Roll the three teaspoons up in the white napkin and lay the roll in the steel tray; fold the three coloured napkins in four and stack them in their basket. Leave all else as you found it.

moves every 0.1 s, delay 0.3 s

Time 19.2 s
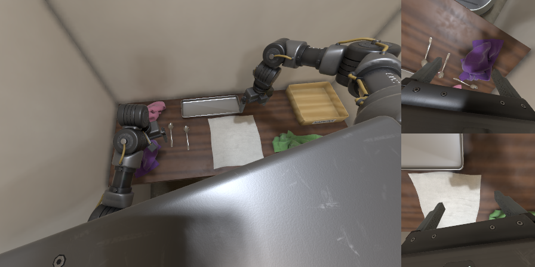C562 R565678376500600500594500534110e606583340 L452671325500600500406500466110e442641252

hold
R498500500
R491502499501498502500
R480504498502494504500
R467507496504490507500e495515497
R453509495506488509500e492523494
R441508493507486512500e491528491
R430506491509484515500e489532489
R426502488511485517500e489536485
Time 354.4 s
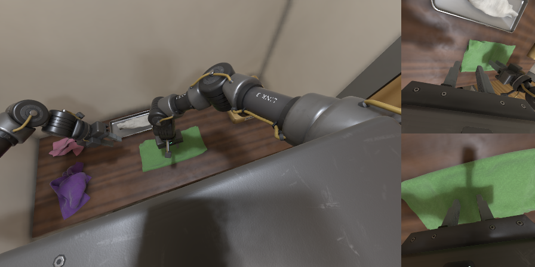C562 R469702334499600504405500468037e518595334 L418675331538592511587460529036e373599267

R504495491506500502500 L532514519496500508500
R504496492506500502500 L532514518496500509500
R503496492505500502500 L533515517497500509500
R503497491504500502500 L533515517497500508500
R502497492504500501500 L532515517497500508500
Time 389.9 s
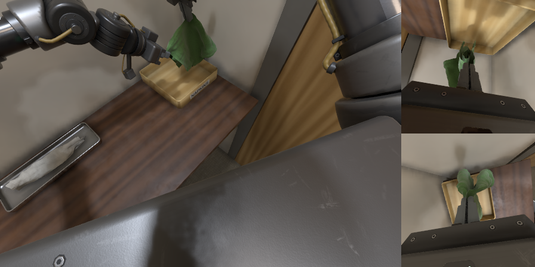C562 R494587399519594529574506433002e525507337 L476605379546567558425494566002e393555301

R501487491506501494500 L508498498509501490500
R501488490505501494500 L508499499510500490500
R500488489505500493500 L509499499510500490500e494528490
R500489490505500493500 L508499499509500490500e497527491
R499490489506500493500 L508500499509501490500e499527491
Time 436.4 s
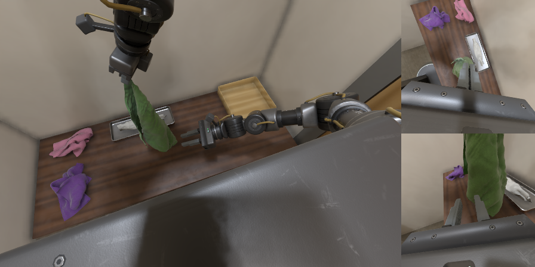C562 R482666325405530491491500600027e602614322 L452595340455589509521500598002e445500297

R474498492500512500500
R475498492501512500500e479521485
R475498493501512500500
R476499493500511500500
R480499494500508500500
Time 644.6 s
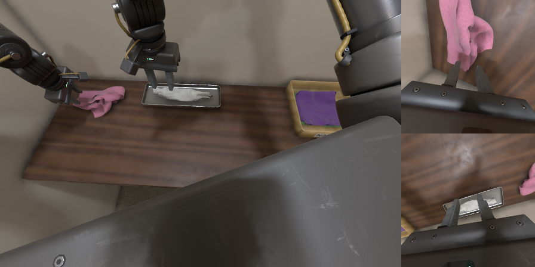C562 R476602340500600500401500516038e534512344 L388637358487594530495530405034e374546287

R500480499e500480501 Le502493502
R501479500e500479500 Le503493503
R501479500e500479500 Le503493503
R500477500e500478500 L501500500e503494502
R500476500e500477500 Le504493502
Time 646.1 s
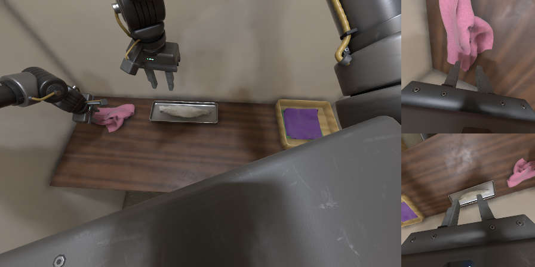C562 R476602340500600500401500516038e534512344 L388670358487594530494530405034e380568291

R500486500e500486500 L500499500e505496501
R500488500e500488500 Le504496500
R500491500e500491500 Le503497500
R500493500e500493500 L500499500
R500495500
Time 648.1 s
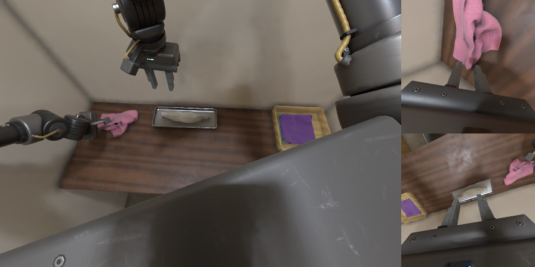C562 R476602340500600500401500516038e534513344 L385683356485580558503559419027e371582277

L493507505513497499500
L492508507513497499500
L492510508513497499500
L492510509512497499500
L494509509510497499500
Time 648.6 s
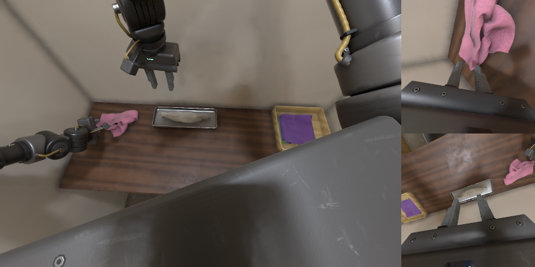C562 R476602340500600500401500516038e534513344 L381686359483566573509575434027e371591272

L495507507508498500500
hold
hold
hold
L500500500
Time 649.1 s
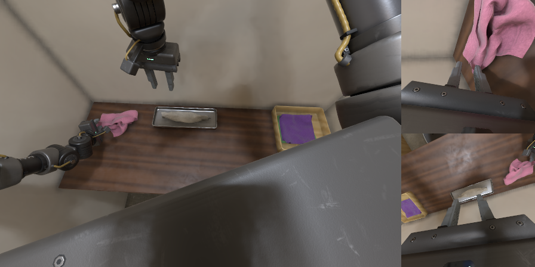C562 R476602340500600500401500516038e534513344 L378690362480554582512584447027e377600271

hold
L500501501500500501497
L500502501499499503500
L500504503498499505500
L499506505498500508500
L499508506498500508500
L499508507
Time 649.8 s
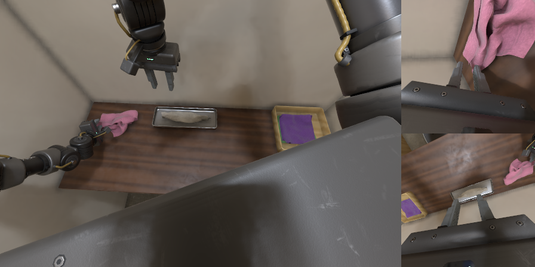C562 R476602340500600500401500516038e534513344 L378691363478554581510584446024e378601272

L499507509
L497506510
L498505509
L498504507
L499503504
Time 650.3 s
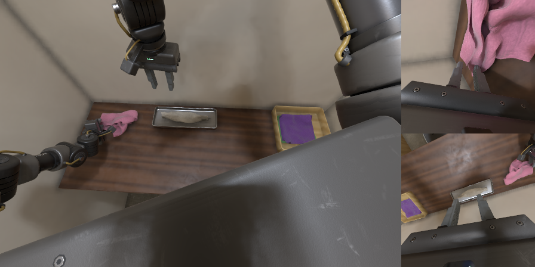C562 R476602340500600500401500516038e534513344 L377695367474554580504583445024e385605275

L499500502
hold
hold
L500500500
hold
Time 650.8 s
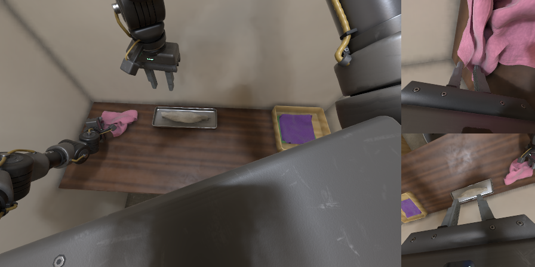C562 R476602340500600500401500516038e534513344 L376696369474554580504583445024e388607276

L500499500
L500497499
L499495499
L499495499
L498496501
L498497503
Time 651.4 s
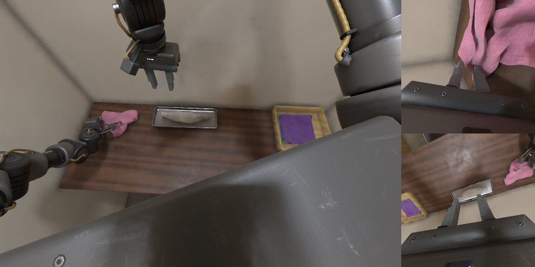C562 R476602340500600500401500516038e534513344 L376695369474554580504583445024e387606276

L498497505
L498498505
L498498506
L498497505
L499497505
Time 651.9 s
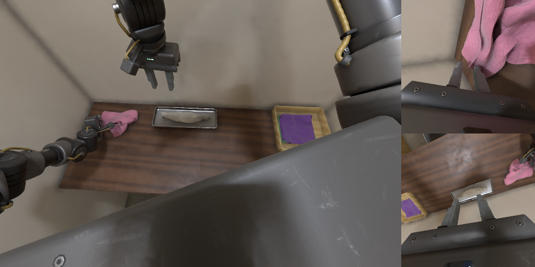C562 R476602340500600500401500516038e534513344 L375694371474554580504583445024e386605277

L499498503
L500499502
hold
hold
hold
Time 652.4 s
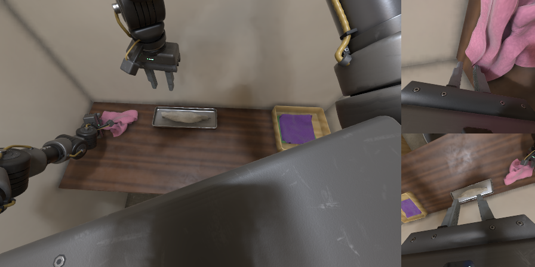C562 R476602340500600500401500516038e534513344 L374693373474554580504583445024e387605278

L501501500
L501502500
L501504500
L500504500
L500505499
L500505499
L500504499
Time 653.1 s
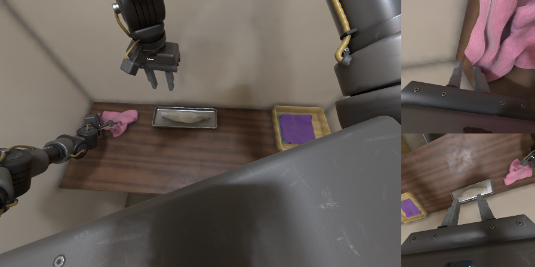C562 R476602340500600500401500516038e534513344 L375694373474554580504583445024e389606278

L500502500
hold
hold
hold
L501500500500500500493
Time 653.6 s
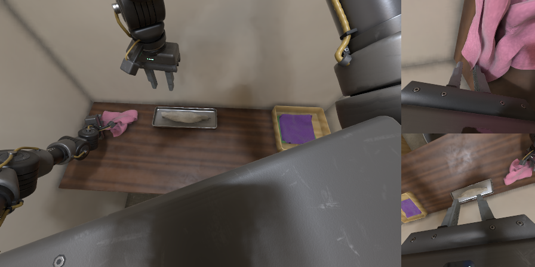C562 R476602340500600500401500516038e534513344 L375696373474554580504583445024e391608278

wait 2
L500500500500500500493
hold
L500500500500500500497
hold
L500499500500500500497
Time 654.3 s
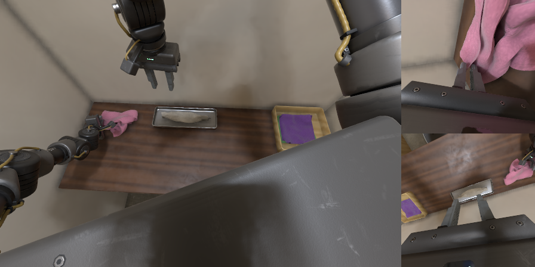C562 R476602340500600500401500516038e534513344 L375696373474554580504583445010e391608278

hold
hold
L500500500
hold
L500500500500500500504
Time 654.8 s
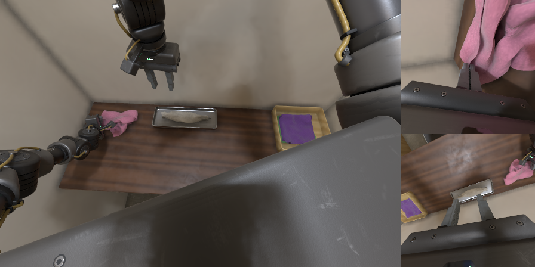C562 R476602340500600500401500516038e534513344 L375696373474554580504583445002e391607278

hold
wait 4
R501500500499501501497 L502494499498499499500
R502500500499503502500 L503486497496497498500
R504501500498504503500 L505477496494495496500
R505503499497505504500 L507472495492494494500
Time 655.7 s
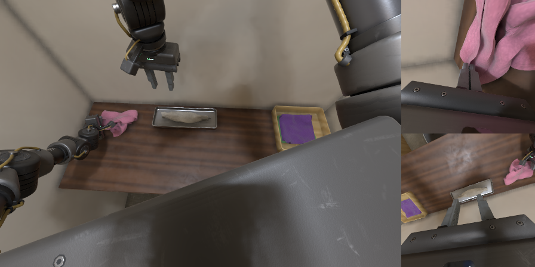C562 R476602340500600500401500516038e535513344 L375696373474554580504583445002e390606278

R506504499496506505500 L508468495491494493500
R506504499497507505500 L509466494491493493500
R507504499497507505500 L510467493491493493500
R507504499496507505500 L510467493491494493500
R507505498496507506500 L511467493492494494500
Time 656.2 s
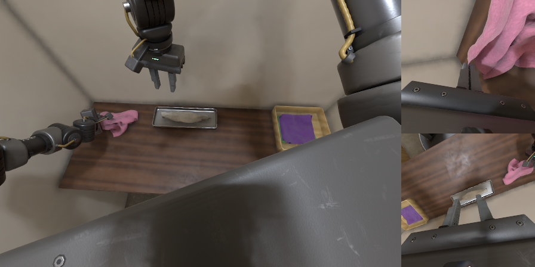C562 R478604340494600496403495525035e542516348 L378683370472566570516575436002e377590279

R508506498496508506500 L511469493493495495500
R509507497495509506500 L513468494493495496500
R509507498495509507500 L512469493493495496500
R510508498495508507500 L513468493494495495500
R511509497496508507500 L513469492494495495500
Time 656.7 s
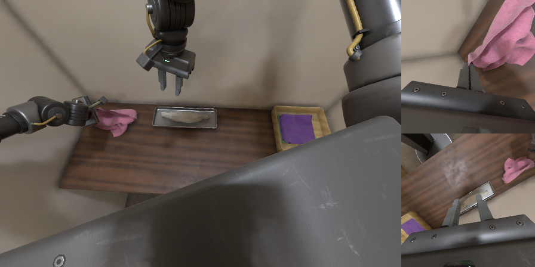C562 R482606339483598491408488538035e554522352 L384666367473577558530564429002e372579280

R510510496495509506500 L514469492493495495500
R510510496495509506500 L515470491493495495500
R510510497495509507500 L516469491493495495500
R511510497496508507500 L516470491493495495500
R511511496495509507500 L518470491493495495500
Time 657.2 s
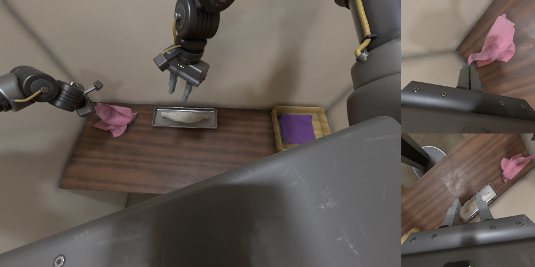C562 R487611338470594486417482553035e568531355 L390650363475584548541554426002e372569283

R510511496495509507500 L518470490493495495500e509468513
R509511496495509507500 L519471489494495496500e509461513
R508511496495510507500 L518470489494495496500e511459512
R508512495495510507500 L519472488494496496500e511462509
R507512494495510508500 L518472489495496496500e511459506
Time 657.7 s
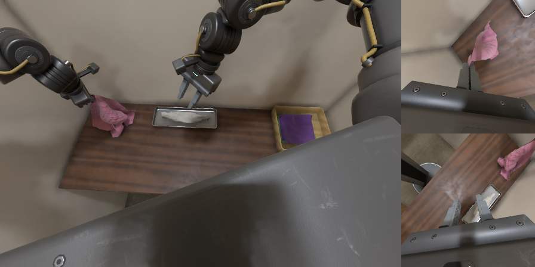C562 R492616336456589485429477567035e583542354 L399634358479591537551542425002e376556289

R507512493495510508500 L519472488495496497500e513457505
R507512493494510508500 L520472487495497497500e513459503
R507512493494510507500 L521472487496497497500e513461501
R507514492495510507500 L520473486496497496500e514461499
R506513491495510508500 L521474486495497496500e516461498
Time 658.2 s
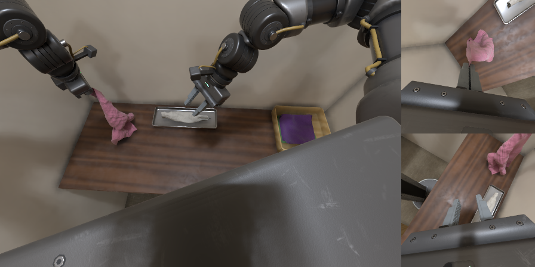C562 R496622333442581486446475580035e597553351 L408620352482595527558532425002e382535292

R506513491495510508500 L522475486495497496500e518463498
R506514492495510508500 L523477485495496497500e518467498
R505514491495510508500 L524478485495496497500e515475498
R504513491494511508500 L526480485495497496500
R503512492494511508500 L527482485496497496500
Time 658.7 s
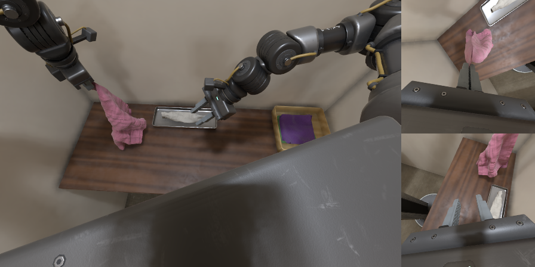C562 R499629329430571490465478591035e609566344 L419607345487597519564523427002e390516291

R503512493495511508500 L527484485496497497500e515481499
R503512492495510508500 L528486485496497497500e519479499
R504511492495509508500 L531486485496497497500
R504510493495509507500 L532488485497498497500
R502510494495509507500 L531488486497498498500
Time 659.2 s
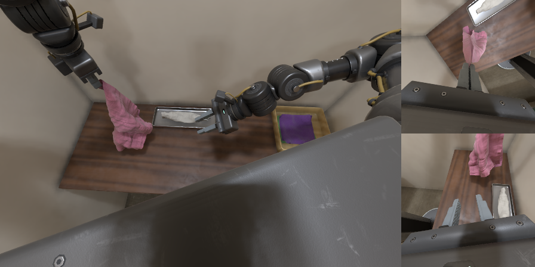C562 R501636325420560498486484598035e618578335 L433597338491599511569514429002e398506290

R501510493495509506500 L531490485497498498500
R501510493496509506500 L531491485497497497500
R502509493496509506500 L532492486497497497500
R502509493496508507500e503516488 L533493486496498497500
R501507494496508507500 L533495487497498498500
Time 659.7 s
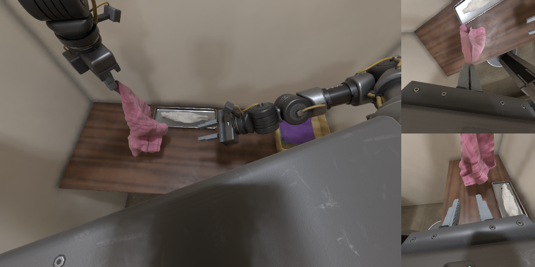C562 R502642322414550507503492600035e622587327 L449591330495600506573508432002e405502292

R500507495497507505500 L527497489497498498500
R500505497498505503500 L519498492
R499502498 L510499495
R499500499499501501500 L503500498500500499500
hold
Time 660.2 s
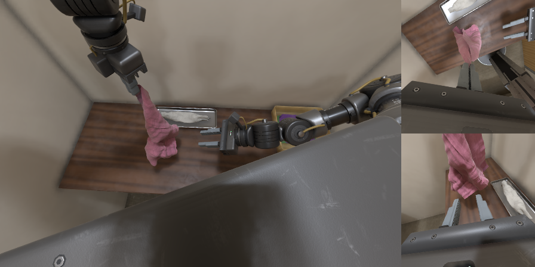C562 R502646319411542516517499599035e622595322 L464588324498600500575501434002e413501294

hold
hold
hold
hold
hold
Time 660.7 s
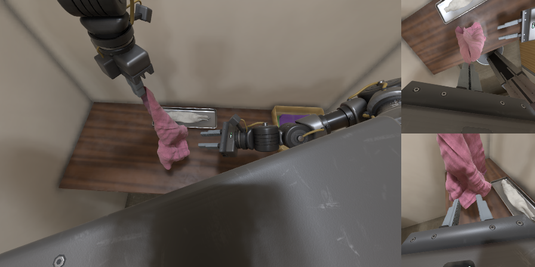C562 R503646318410541517518500598035e623595321 L466588323500600500575500434002e413502294

hold
hold
hold
hold
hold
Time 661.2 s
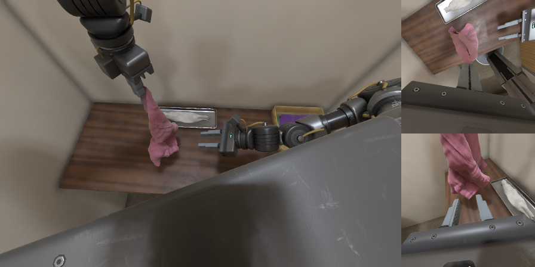C562 R503646318410541517518500598035e623595321 L466588323499600500575500434002e413502294

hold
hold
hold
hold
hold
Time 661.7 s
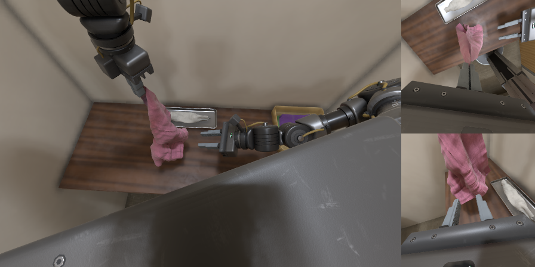C562 R503646318410541517518500598035e623595321 L466588323499600500575500434002e413502294

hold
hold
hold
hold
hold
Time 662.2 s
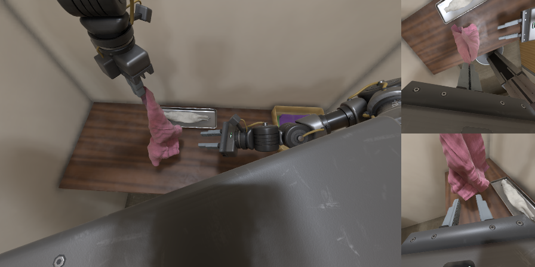C562 R503646318410541517518500598035e623595321 L466588323499600500575500434002e413502294

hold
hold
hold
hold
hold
